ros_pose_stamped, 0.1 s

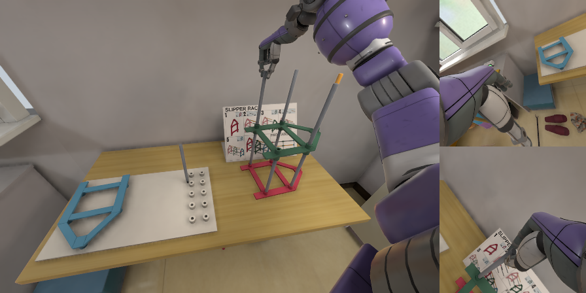R 535 -506 456, 4 0 -100, 100 -1 4, 2, tips 15 34 125, 16 57 126, 7 45 63, -10 43 56. L 295 456 366, 0 0 -100, -100 0 0, 96, tips 15 12 123, 21 -106 124, 4 -106 125, -13 -107 122. Base. Head -34 38. Camera 139 -48 592, 65 -44 -62, -56 -83 0
right_pose: {position: {x: 0.5352, y: -0.5055, z: 0.4565}, orientation: {x: 0.710, y: 0.704, z: 0.015, w: 0.012}}
right_gripper: {position: 0.0021}
right_thumb: {thumb_x: 0.0152, thumb_y: 0.0340, thumb_z: 0.1246}
right_index: {index_x: 0.0159, index_y: 0.0570, index_z: 0.1258}
right_middle: {middle_x: 0.0067, middle_y: 0.0453, middle_z: 0.0626}
right_ring: {ring_x: -0.0099, ring_y: 0.0426, ring_z: 0.0560}
left_pose: {position: {x: 0.2951, y: 0.4561, z: 0.3658}, orientation: {x: -0.707, y: 0.708, z: -0.002, w: 0.000}}
left_gripper: {position: 0.0960}
left_thumb: {thumb_x: 0.0150, thumb_y: 0.0120, thumb_z: 0.1231}
left_index: {index_x: 0.0211, index_y: -0.1057, index_z: 0.1242}
left_middle: {middle_x: 0.0040, middle_y: -0.1062, middle_z: 0.1253}
left_ring: {ring_x: -0.0126, ring_y: -0.1069, ring_z: 0.1215}
base: {forward: 0.0000, left: 0.0000, turn_left: 0.000}
head: {pan: -0.593, tilt: 0.663}

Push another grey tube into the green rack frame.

right_pose: {position: {x: 0.5344, y: -0.5050, z: 0.4545}, orientation: {x: 0.710, y: 0.704, z: 0.015, w: 0.012}}
right_gripper: {position: 0.0000}
right_thumb: {thumb_x: 0.0182, thumb_y: 0.0570, thumb_z: 0.1156}
right_index: {index_x: 0.0199, index_y: 0.0350, index_z: 0.1158}
right_middle: {middle_x: 0.0067, middle_y: 0.0454, middle_z: 0.0626}
right_ring: {ring_x: -0.0098, ring_y: 0.0426, ring_z: 0.0559}
left_pose: {position: {x: 0.2950, y: 0.4560, z: 0.3655}, orientation: {x: -0.707, y: 0.708, z: -0.002, w: 0.000}}
base: {forward: 0.0000, left: -0.0002, turn_left: 0.000}
